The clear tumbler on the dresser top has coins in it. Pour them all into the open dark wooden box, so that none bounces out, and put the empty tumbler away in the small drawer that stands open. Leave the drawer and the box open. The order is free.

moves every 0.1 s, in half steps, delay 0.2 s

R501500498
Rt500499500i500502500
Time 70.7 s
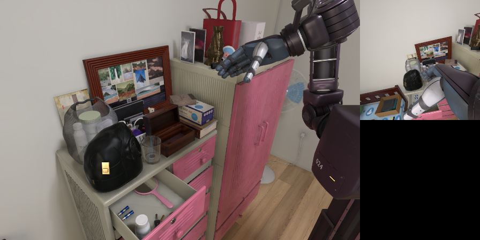C529 R531535365431563465460508591081t513490603i518589604m503590605r489590602l476588586e603507417

Rt500493497i500508496m500505498r500502499
Rt498486492i500515491m500512493r500508496l499504497
Rt499483489i500518488m500516490r500515490l499508494
Rt498486489i500515489m500515489r500516489l498515487
Ri500512490m500511491l498516485
Rt499496496i500508492r500508494
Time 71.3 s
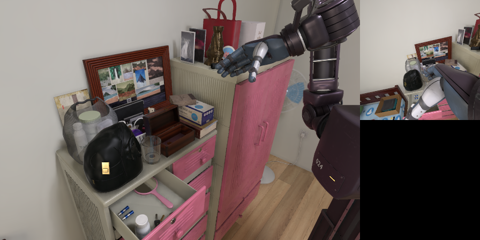C529 R531535365431563465460508591081t511475595i518602598m503603598r489600596l476592583e603507417

Rt501498498i500506493
Rt502499499
Rr500501499
Ri500497501m500499501r500498501l500499501
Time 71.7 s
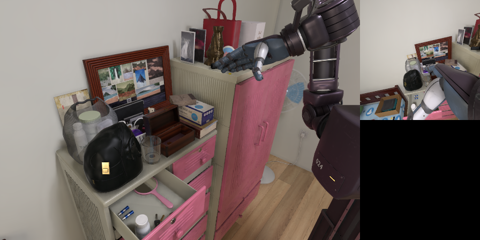C529 R531535365431563465460508591081t511469589i517611591m503611591r489610588l474605570e603507417

R495500502t501507506i500486510m500488509r500487509l502490511
R488500510501498498500t500511509l502489511
R474500529503494499500t500511508i500488509m500488509r500489508l501495505
R459500547503492497500t500507505i500496503m500495503r500496503l500497502
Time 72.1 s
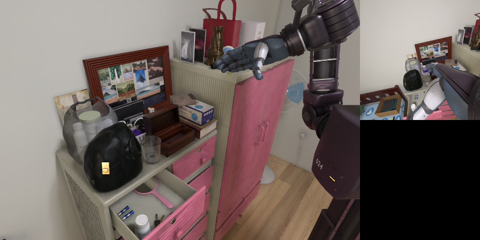C529 R530535365431563465460508591081t513472592i517604594m503605595r489604593l475599577e602507418

R446500565503490497500t500504502i500497502m500497502r500498502
R434500576502488494500t500500501i500498501
R429500583504486495500t500503501i500492503m500495502
R427500584504486495500t500495497i501500500m500499500e470532564
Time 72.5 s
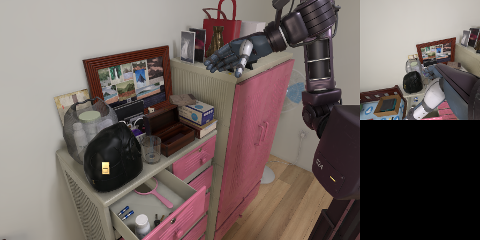C529 R522535375435566462455507589081t513481599i517597600m503597601r489597598l477592583e597511429

R429502583504486495500t500501500i500501499e472534558
R430504581504484495500l500503497e472536554
R429506583506484496500t502503501m500501500
R429510585506484496500t500501500i500501500
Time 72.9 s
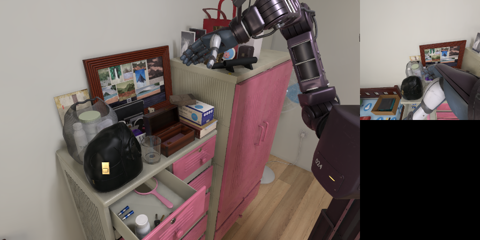C529 R508536392442569457447507584081t513480599i518595601m503595601r489597599l477591583e591518441

R429514583507484494500l499503498
R430520581505484493500t499500500e454554539
R433530578505484493500
R436540575506484496500
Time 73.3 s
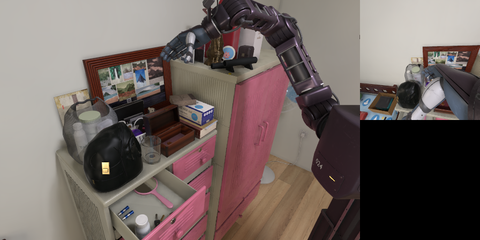C529 R494538409450573454438507578081t513483599i517596600m503596602r489597599l477593582e583527449

R444546565506484496500
R455550552506488496500l500499500
R470546536503492497500
R482534519
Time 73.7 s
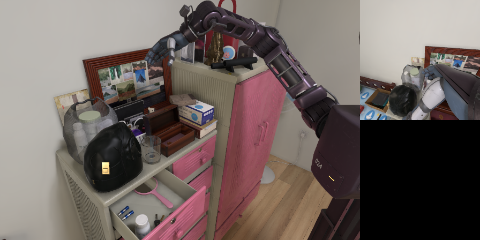C529 R482546423458577451430507571081t513483599i518596600m503596602r489597599l476595581e576536453

R493520508500498500500l500501500
hold
hold
hold
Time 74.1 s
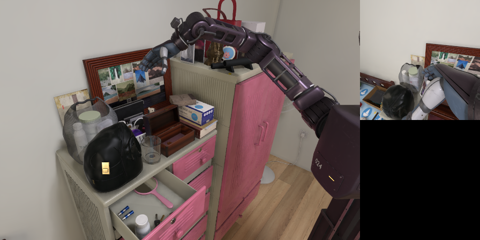C529 R478553428461578451428507569081t513483599i518596600m503596602r489597599l476594581e574539454

hold
hold
R504496495
R505496493
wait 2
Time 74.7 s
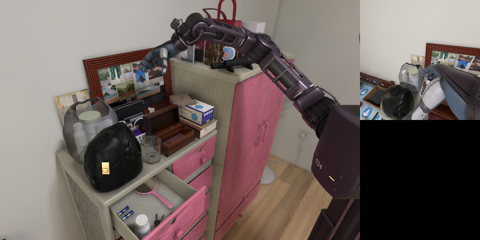C529 R478553428461578451428507569081t513483599i518596600m503596602r489597599l476594581e574539454

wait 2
R503502499
R503512497e502512501
R503522497e502524501
R503532497e500536500
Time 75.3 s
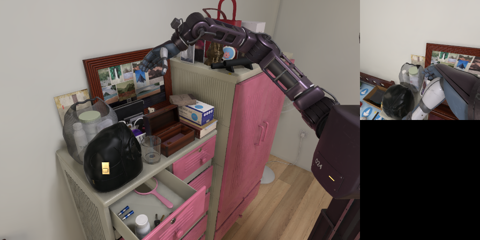C529 R479553427461578451428507569081t513483599i518596600m503596602r489597599l476594581e574539454

R501542498e501542503
R501552498e501548504
R501554496e502550505
R503548497e501548503
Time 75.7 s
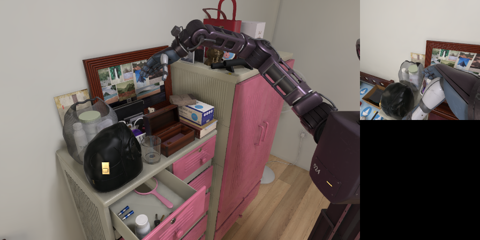C529 R478560427461578451428507569081t513483599i518596600m503596602r489597599l476594581e574547455

R503546497e501548503
R503542497e502546501
R503544497e501546503
R503540497e502544501
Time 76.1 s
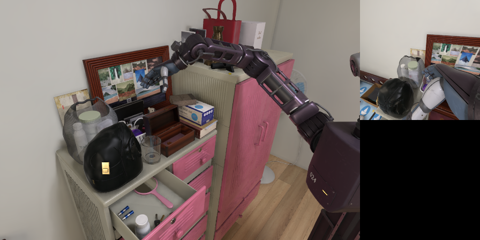C529 R479570427461578451428507569081t513483599i518596600m503596602r489597599l476594581e574556455

R503544499e499546502
R501542498e500546500
R501544498e499546502
R501540496e500544500
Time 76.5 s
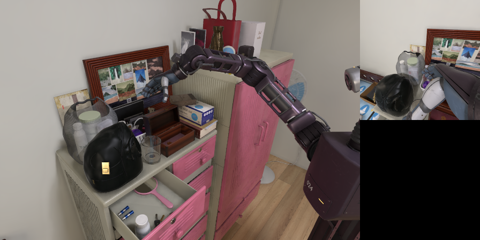C529 R479579427461578451428507569081t513483599i518596600m503596602r489597599l476594581e575565455

R503542497e501546503
R503540497e502544501
R503544497e501546503
R503542497e502544501
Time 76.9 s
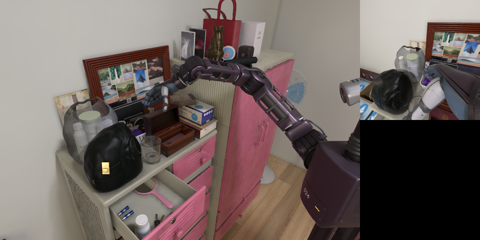C529 R479588427461578451428507569081t513483599i518596600m503596602r489597599l476594581e574574455

R503542497e500546500
R501544496e500548500
R501546498e499548502
R501542498e502544501
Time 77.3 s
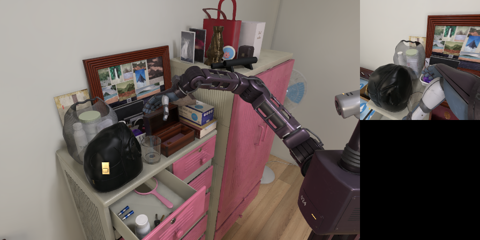C529 R479596427461578451428507569081t513483599i518596600m503596602r489597599l476594581e574582455

R503542499e502544501
R503544497e502546501
R503544497e500548500
R503536497e501546498
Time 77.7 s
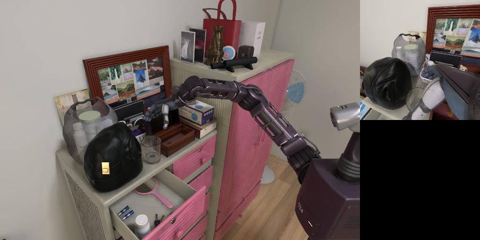C529 R479605427461578451428507569081t513483599i518596600m503596602r489597599l476594581e575591455

R501526496e499538497
R501516496e501522498
hold
hold
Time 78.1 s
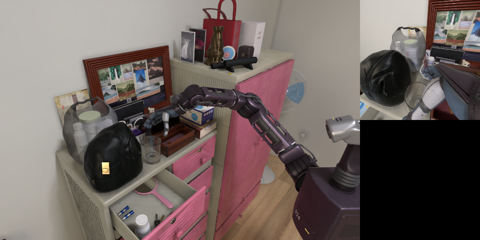C529 R479612427461577451428507569081t513483599i518596600m503596602r489597599l476594581e574598454

hold
R503500499
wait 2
R501506498
R498516499
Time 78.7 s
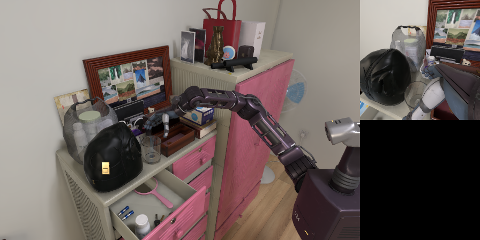C529 R479612427461578451428507569081t513483599i518596600m503596602r489597599l476594581e574598454

R494534500
R489546500
R489550502
R489546500
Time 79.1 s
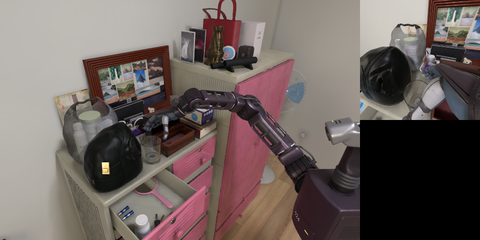C529 R478617427461578451428507569081t513483599i518596600m503596602r489597599l476594581e574600456

R491540501
R492536497
R494530498
R496522499
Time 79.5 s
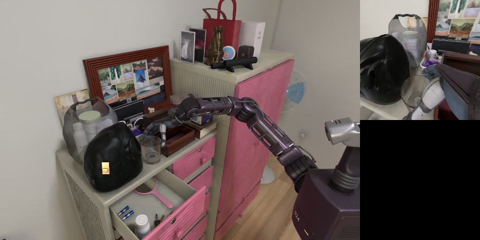C529 R475626428461578451428507569081t513483599i518596600m503596602r489597599l476594581e572604457

R500512500
hold
hold
Rt500503502i500496502m500497502r500495502l500495503
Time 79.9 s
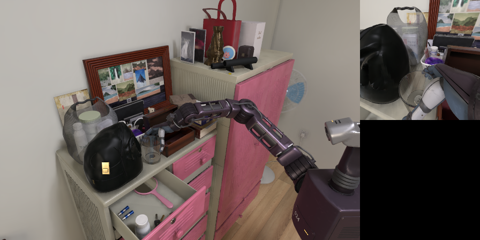C529 R474630428461578451428507569081t513483599i518596600m503596602r489597599l476594581e572605457

Rt500504503i500495503m500495503r500494503l500491506
Ri500495503l500493505
Rt500506502i500495502m500495502r500496502l500497502
Rt500502501i500498501m500495501r500495501l500498501
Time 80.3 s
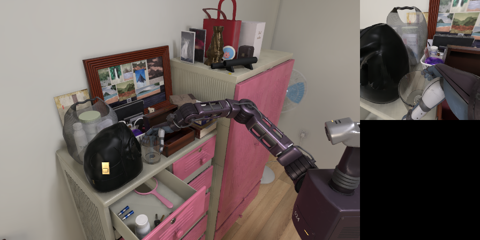C529 R474630428461578451428507569081t512485602i517592603m503592604r489592601l476587586e572605457

Ri501500500m500495501l500496502
Ri500501500m500495501r500495500l500495502
Rm500495500r500495500l500495502
Rm500495500r500495500l500495502
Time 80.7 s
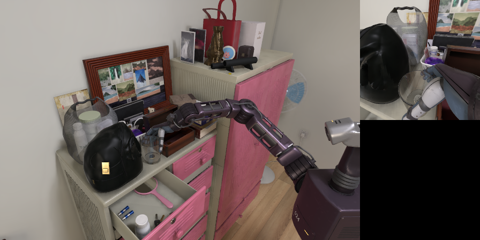C529 R474630428461578451428507569081t512486602i518592603m503586605r490586602l477581589e572605457

Rm500496500r500495500l500495501
Rm500495500r500495500l499495500
Rt501514504i500491503m500498500r500499500l499507497
Rt501529506i500484505m500494500r500501500
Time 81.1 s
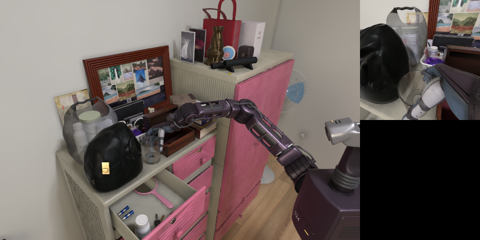C529 R474630428461578451428507569081t512485602i518593603m503582605r490580602l478572592e572605457

Rt501543503i499478505m500490500
Rt501541502i499479504m500487500
Rt501537501i499477504
Rm500485499
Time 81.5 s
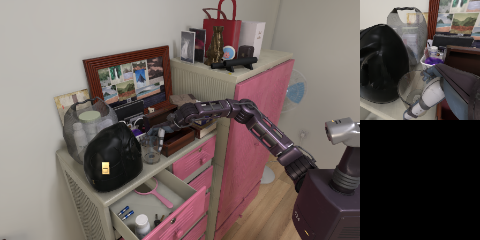C529 R474630428461577451428507569077t512496605i517588604m504583605r490581602l477581589e572605457

Rm500484499
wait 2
R501492496
R502484494
R505470493496502501500
R509460493491508501500
R515456495485516499500
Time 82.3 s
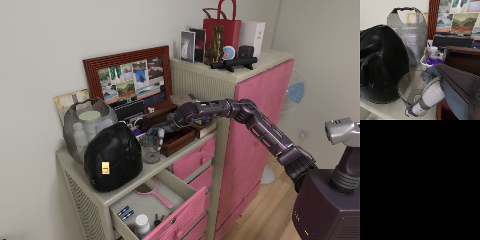C529 R474628428461578451428507569074t511498605i517586605m503583605r490581602l477581589e572604457

R516464497479522499500
R516472497473526499500
R515480499471528498500t502530500i501482503m500483499
R516482502469530497500e514488503
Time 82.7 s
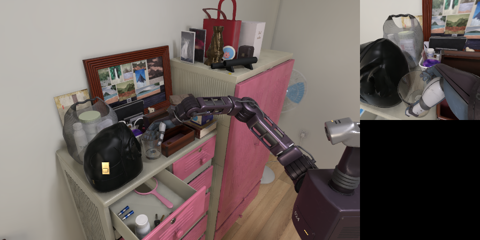C529 R476622427456573447434514574074t511498605i517586605m503583605r490581602l477581589e573602456

R518484502471530498500e516488504
R518486502471530498500
R518486504471530498500
R515488506470530500500e506508513
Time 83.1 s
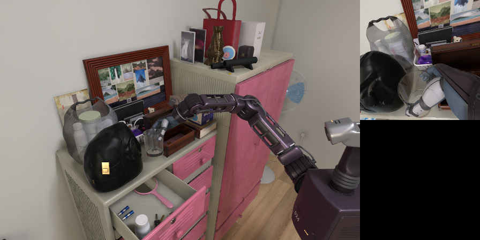C529 R478618428445561443452533581073t511499605i518586605m503583605r490581602l477581589e576600457

R514490507470530500500
R514492507470532500500t504529500m500482499
R512492507471530498500
R512492507471530498500
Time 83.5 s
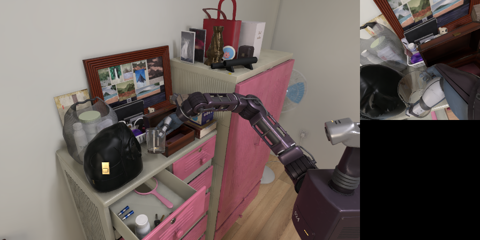C529 R480616430434550444469550581073t511499605i518586605m503583605r490581602l477581589e578600459

R512492507471532498500
R512494507471532498500
R511496506472532500500
R508496507472532500500
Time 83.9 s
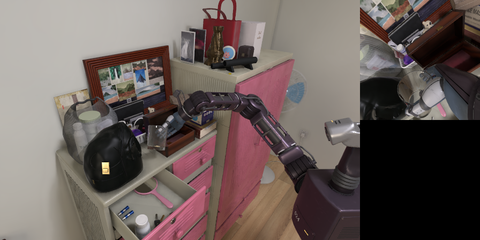C529 R482615432423541451487566574073t512499605i518585605m503583605r490581602l477581589e579600460

R506496507472532500500
R507494505471532498500
R507496505473532499500
R505496504472532500500
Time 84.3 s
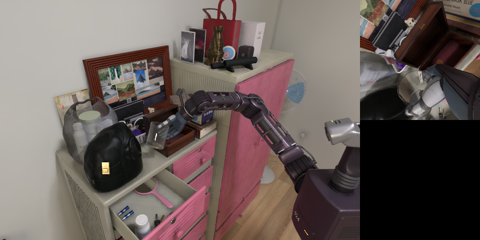C529 R483614434414532461502579562073t512499605i518586605m503583605r490581602l477581589e579600460

R503498503472532500500
R504498501472532500500
R504498501472532500500
R502498501472532500500t502528501m500482500
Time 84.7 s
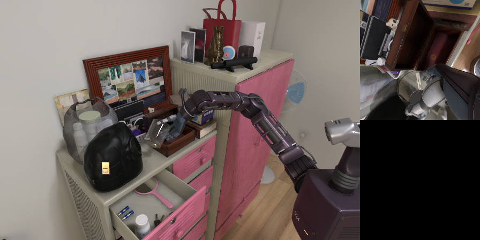C529 R483614436407527476514589544073t512499605i518586605m503583605r490581602l477581589e579599459

R502500501474532501500e497492490
R500502500474532501500
R501502503474534501500
R499502502472534500500
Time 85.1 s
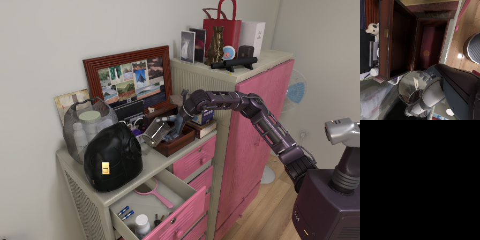C529 R483614437403524492521595523073t512498605i518586605m503583606r490581602l477581589e578598457

R499504502474534501500
R500504500474532501500
R500506500475532499500
R500508500475532499500
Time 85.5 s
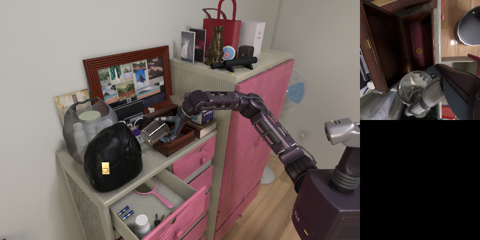C529 R482615438403524510524597500073t512498605i518586605m503583606r490581602l477581589e577597455

R500508500477532500500
R502506501482524502500
R503502499489516502500
R503500499493508502500
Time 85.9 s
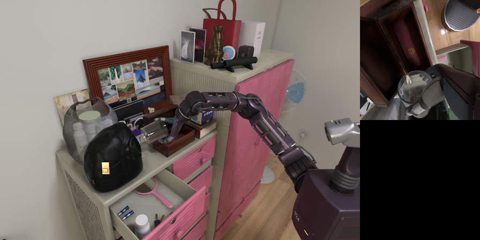C529 R482617439407527525523596482073t512498605i518586605m503583606r490581602l477581589e575597454

hold
hold
Rt501527501i499483503m500481499
hold
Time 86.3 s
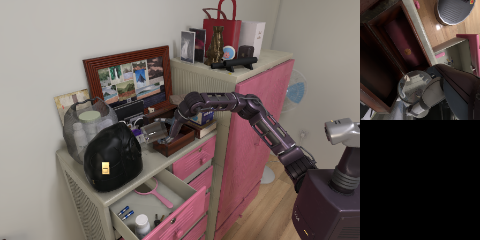C529 R481618440409528530521594474073t512498605i518586605m503583606r490581602l477581589e575598454

R505496498501500504500
R507496498497500508500
R509498499494500515500
R510500502492500523500
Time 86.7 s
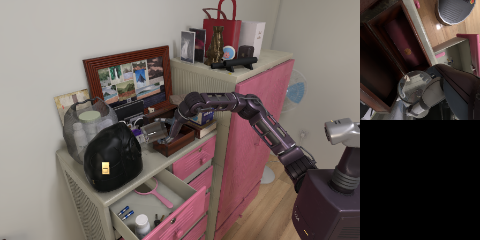C529 R482618440408526530519595474074t512498605i517586605m503583606r490581602l477581589e575598455

R510502502490500526500e524526545
R511500500488500526500
R511500500489500524500
R511498500492498523500
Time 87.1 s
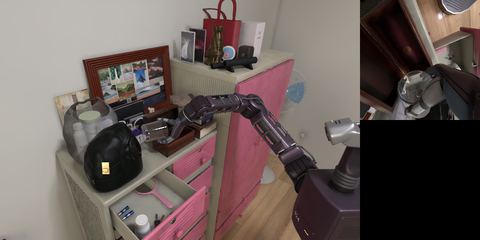C529 R483618440405514529504595468074t512498605i517586605m503583606r490581602l477581589e580602462

R511498500492500521500
R509498499492500521500t500527500i501483503
R509500499493500519500
R508502501494500517500
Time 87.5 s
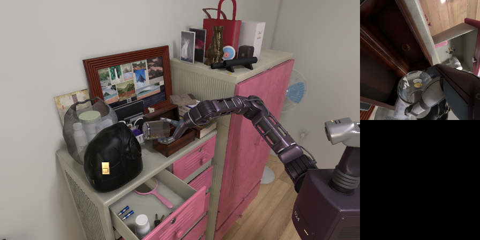C529 R484618441404502528491592463073t512498605i517586605m503583606r490581602l477581589e583605467

R508502501494500517500
R506502500494500517500e509532522
R507502498494500515500
R507502498496500511500
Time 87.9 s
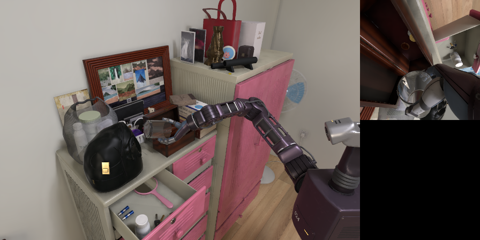C529 R485618441404492528480589459073t512499605i518585605m503582606r490581602l477581589e586609471

R505498498497498508500
hold
hold
hold
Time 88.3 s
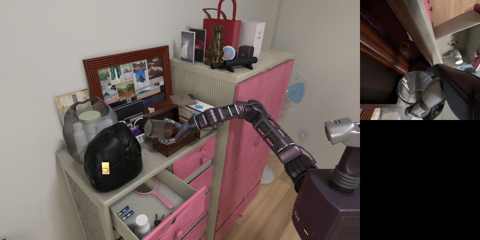C529 R486619441405488528476587457073t512498605i518585605m503582606r490581602l477581589e587612473

hold
hold
R503498499
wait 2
R503496492504498499500
R505494487510496495500
R508488477520492492500
R511486470528488489500
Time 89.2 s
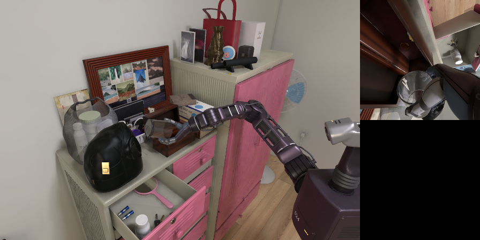C529 R486619441404488527477588458073t512498605i518585605m503582606r490581602l477581589e586612472

R513484464533484486500
R514484462535484485500
R514486462536484483500
R512488462535484485500t501528501i499484503m500482499
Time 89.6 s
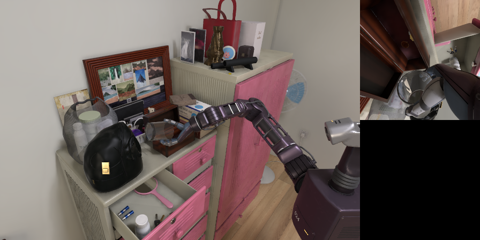C529 R488617435402492517488596474073t512498605i518585605m503582606r490581602l477581589e585607469

R512492462535484485500
R512494462535484485500
R509496463536484483500e490468469
R509498463536484483500e491468467
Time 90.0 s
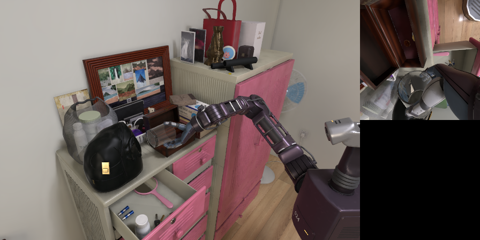C529 R490616428400500505500600498073t511498605i517586605m503582606r490581602l477581589e583601464

R507500462535484485500
R506502462535484485500
R503504463535484485500
R501506462536484483500
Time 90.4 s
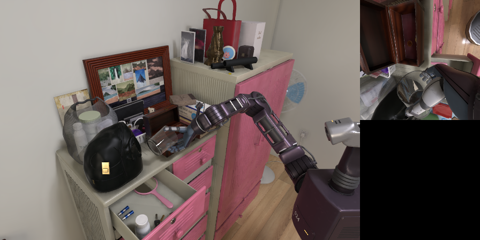C529 R491616421401512495510597523074t511498605i517586605m503582606r490581602l477581589e580595457

R499506463536482483500t503528501
R499506463535482485500
R499508463535484485500e490470447
R497508463535484485500e492468442
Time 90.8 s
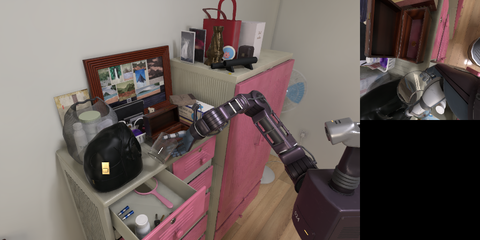C529 R491618413404525488517587547074t511498605i517586605m503582606r490581602l477581589e576592449

R497508461535484485500e490470439
R497510463536484483500e490476439
R493510466536484483500e488482440
R493510466536484483500e485488441
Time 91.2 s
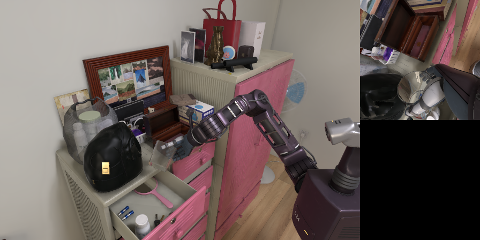C529 R490621406409538486519570568073t511498605i517586605m503582606r490581602l477581589e574586437

R496512464533484485500e490488441
R495514466535484485500e490490439
R495514466535482485500e488496445
R494514470536482483500
